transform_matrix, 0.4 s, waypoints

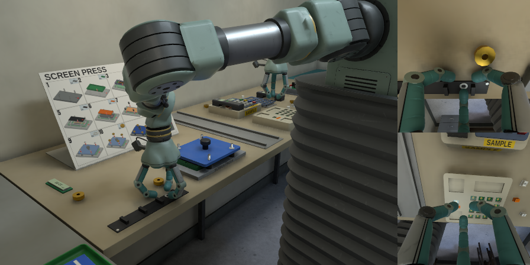R 542 -212 920, 0 0 -100, -24 -97 0, 25, tips 0 -20 147, 18 10 147, -18 10 146. L 303 456 801, -7 -2 -100, 67 -74 -4, 33, tips 0 24 132, 22 -13 132, -21 -12 132. Base. Camera -328 826 1229, 75 -57 -34, -60 -80 0
right matrix: 0.972 -0.236 0.000 0.542 -0.236 -0.972 0.004 -0.212 -0.001 -0.004 -1.000 0.920; gripper: 0.025; thumb: 0.000 -0.020 0.147; index: 0.018 0.010 0.147; middle: -0.018 0.010 0.146
left matrix: 0.739 0.670 -0.075 0.303 0.671 -0.742 -0.017 0.456 -0.067 -0.038 -0.997 0.801; gripper: 0.033; thumb: 0.000 0.024 0.132; index: 0.022 -0.013 0.132; middle: -0.021 -0.012 0.132
base: 0.000 0.000 0.000

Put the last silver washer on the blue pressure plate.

right matrix: 0.972 -0.236 0.000 0.542 -0.236 -0.972 0.005 -0.212 -0.001 -0.005 -1.000 0.920
left matrix: 0.737 0.669 -0.093 0.303 0.671 -0.742 -0.020 0.456 -0.083 -0.048 -0.995 0.800; gripper: 0.021; thumb: 0.000 0.020 0.132; index: 0.016 -0.009 0.132; middle: -0.015 -0.009 0.132
